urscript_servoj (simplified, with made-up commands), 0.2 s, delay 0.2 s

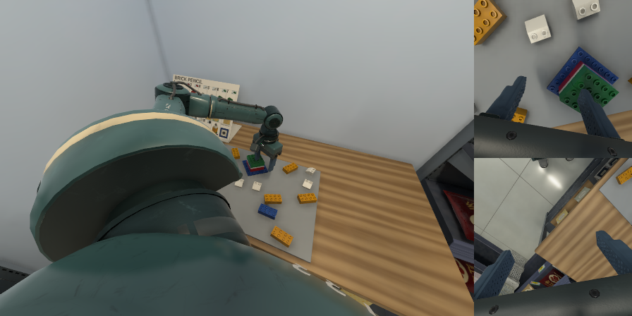R joints 112 35 -80 113 -63 103 -97, 346 -102 388, 0 0 -100, 0 100 0, 110. L joints 62 76 -78 98 81 -76 29, 408 438 88, 0 1 -100, -12 99 1, 70. Torso joints 500. Base. Head 60 43. Camera 70 72 573, 36 63 -69, 87 -50 0
right: servoj([1.9597, 0.6036, -1.3905, 1.9757, -1.1069, 1.7970, -1.6862])
right: rq_move(0)
left: servoj([1.0767, 1.3317, -1.3651, 1.7046, 1.4142, -1.3210, 0.5000])
left: rq_move(94)
set_torso([0.500])
set_base([0.000, 0.000, 0.0000])
set_head([1.0500, 0.7569])

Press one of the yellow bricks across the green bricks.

left: servoj([1.0187, 1.2854, -1.3594, 1.8958, 1.3273, -1.3262, 1.2660])
set_base([0.000, 0.000, 0.0003])
set_head([1.0478, 0.7568])
